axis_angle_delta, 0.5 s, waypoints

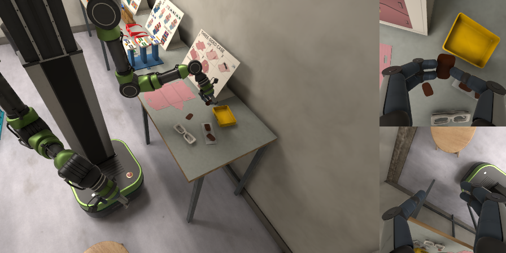R 574 -47 98, 6 9 -99, -82 -56 -10, 67, tips 0 -43 145, 12 42 146, -12 41 146. L 332 627 90, 6 29 -96, 100 2 7, 21, tips 0 21 129, 12 -17 131, -12 -17 130. Base. Camera 961 -68 949, -48 44 -76, 59 80 8

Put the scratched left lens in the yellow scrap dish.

right position: 0.0 0.0 0.0; gripper: 6.8; thumb: 0.0 -0.1 0.0; index: 0.0 0.0 0.0; middle: 0.0 0.1 0.0
left position: 7.8 6.0 -0.9; rotation: 0.68 -0.03 -0.73 35.2; gripper: 0.6; thumb: 0.0 -0.5 -0.2; index: 0.0 0.5 -0.2; middle: 0.0 0.4 -0.2
base: 0.0 0.0 0.0
